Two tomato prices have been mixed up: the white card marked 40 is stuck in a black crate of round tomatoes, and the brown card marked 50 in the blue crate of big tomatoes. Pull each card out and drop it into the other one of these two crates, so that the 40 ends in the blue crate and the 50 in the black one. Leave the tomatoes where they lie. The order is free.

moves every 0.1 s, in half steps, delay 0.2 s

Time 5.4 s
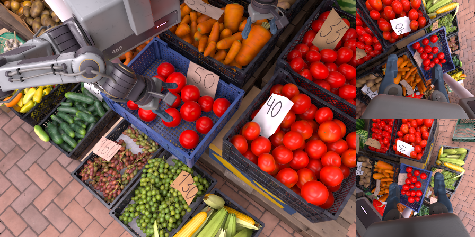C565 R485687345555583512486524404072e395635335 L549698406501599484401499483072e555644469

L545576503489492511500
L558600505486490514500
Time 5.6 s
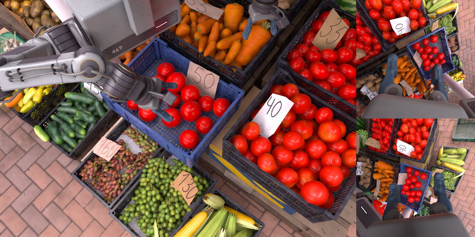C565 R485687345555583512486524404072e395635335 L550699406501599483402498483069e555645470

L564614505481488515500
L568622507480488517500
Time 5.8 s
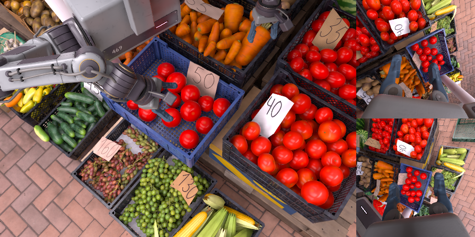C565 R485687345555583512486524404072e395635335 L553704406498598480402494481052e557651471

L569626508480488517500
L572628508483486517500e493590527
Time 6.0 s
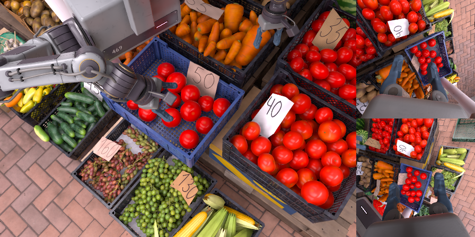C565 R485687345555583512486524404072e395635335 L558713406494597475403488479050e559661474

L572628508483486517500e493554518
L573626509483486517500
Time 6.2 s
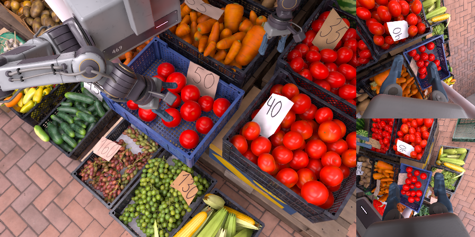C565 R485687345555583512486524404072e395635335 L564723407489595469405481476050e560672477

L576626509481486515500
L578624511480484514500
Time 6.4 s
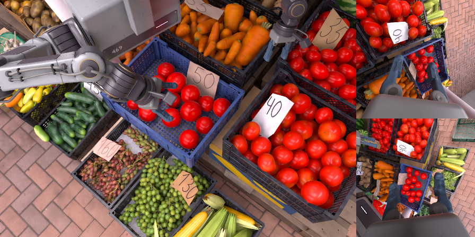C565 R485687345555583512486524404072e395635335 L569734407485592464407475474050e559677478

L579624510480484514500
L573622507480484514500
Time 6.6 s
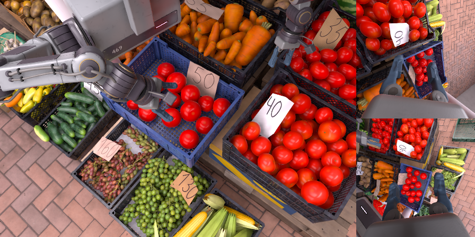C565 R485687345555583512486524404072e395635335 L575744407481589459409468472050e559677477

L565620498480488514500
L543616484480490514500
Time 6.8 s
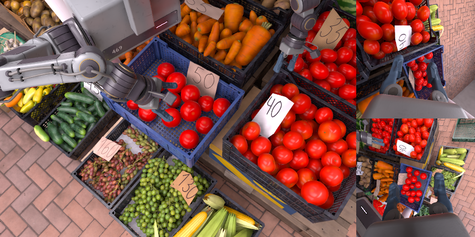C565 R485687345555583512486524404072e395635335 L581754408479586454413462469050e562673473

L520612469480490514500
L500592466483492514500
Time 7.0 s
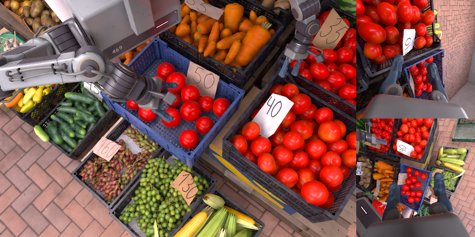C565 R485687345555583512486523404072e395635335 L588764408478583449416457467050e565674464

L490568470486492511500
L490540481
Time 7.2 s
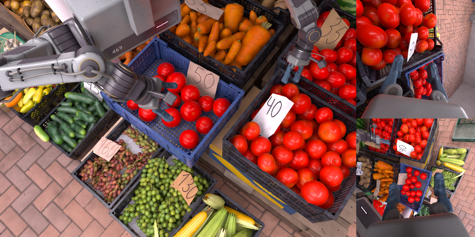C565 R485687345555583512486523404072e395635335 L591773406475579444418452468050e566682457

L494520489
hold
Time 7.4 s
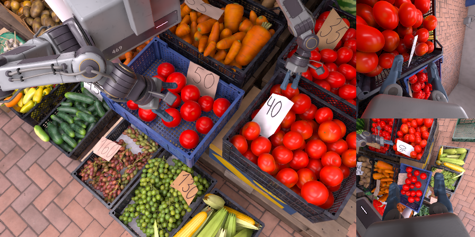C565 R485687345555583512486523404072e395635335 L590780404473576440421447468050e565691453

L500502497
hold
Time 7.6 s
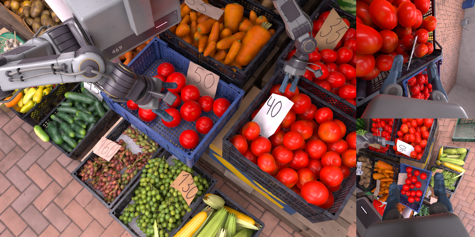C565 R485687345555583512486524404072e395635335 L589782403473574439422446468050e564694452

hold
L497506494
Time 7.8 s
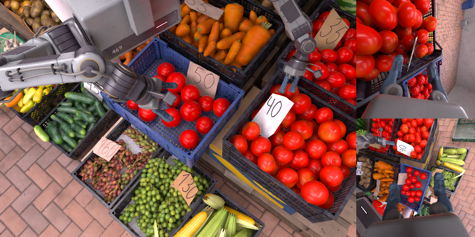C565 R485687345555583512486524404072e395635335 L589782402474574438422446468050e564694452

L496514487
L492526477
L488536467500500500460
